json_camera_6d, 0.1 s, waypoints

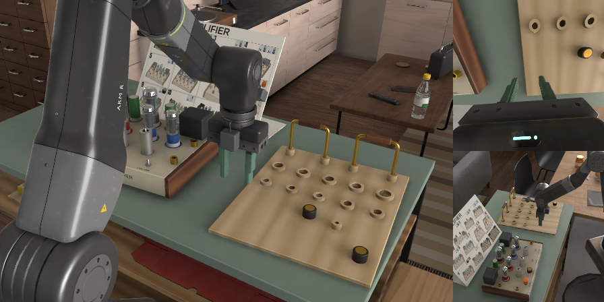R 20 46 973, -1 87 50, 89 24 -38, 43. Base. Camera 610, 1 -87 -49
{"arm": {"position": [0.020, 0.046, 0.973], "rotation": [0.450, -0.440, 0.777, 0.893, 0.235, -0.384], "gripper": 0.043}, "base": [0.000, 0.000, 0.000]}

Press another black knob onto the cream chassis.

{"arm": {"position": [0.092, 0.064, 0.965], "rotation": [0.458, -0.436, 0.775, 0.889, 0.231, -0.396], "gripper": 0.043}, "base": [0.000, 0.000, 0.000]}
